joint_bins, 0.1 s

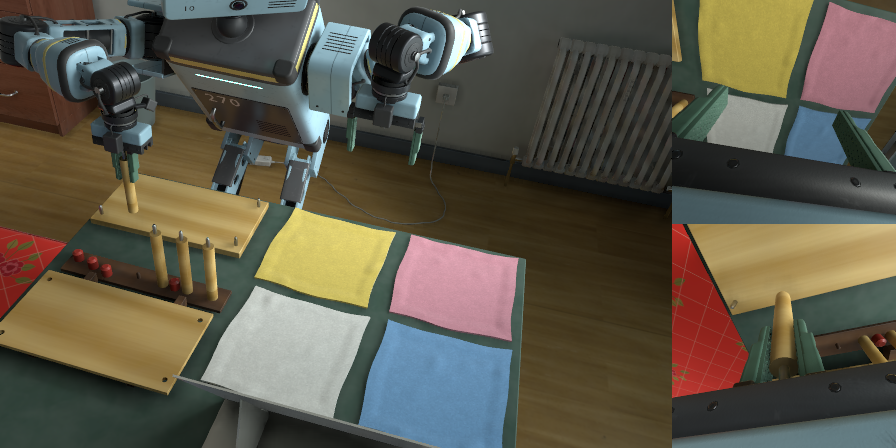R joints 142 29 -93 104 101 -91 74, 505 -97 151, 7 0 -100, -1 100 0, 21. L joints 22 121 34 98 123 -102 24, 438 428 305, 0 0 -100, 0 100 0, 110. Torso joints 261. Base. Camera 1453 595 981, -74 -18 -65, -29 96 7

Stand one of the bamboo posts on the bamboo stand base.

129 137 129 144 130 128 135 0 128 128 128 128 128 128 128 255 128 128 128 128
